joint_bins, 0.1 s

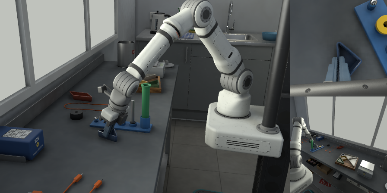R joints -48 38 95 149 -42 88, 523 406 28, 37 -10 -92, -29 -96 -1, 3. Torso joints 444. Base. Camera 151 1356 546, 22 -91 -34, -97 -24 2

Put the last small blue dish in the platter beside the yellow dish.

128 124 130 128 128 128 1 128 128 128 128
